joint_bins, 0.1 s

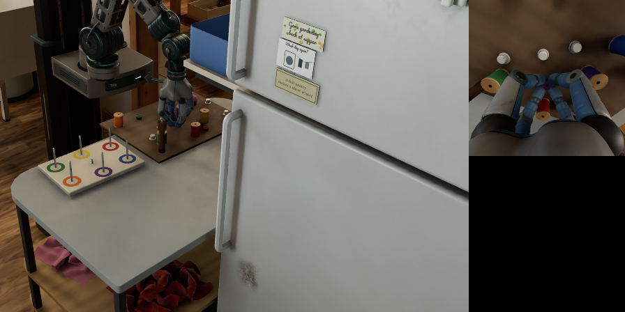R joints 27 -38 14 122 0 44 -62, 528 -14 44, 0 0 -100, 29 96 0, 17, tips 0 -17 158, 18 0 158, 0 18 158, -18 0 158. Torso joints 529. Camera 1808 -1103 988, -57 62 -54, 70 71 7

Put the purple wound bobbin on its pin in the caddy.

133 129 123 120 128 141 124 2 128 128 128 128 128 128 128 128 128 128 128 128 128
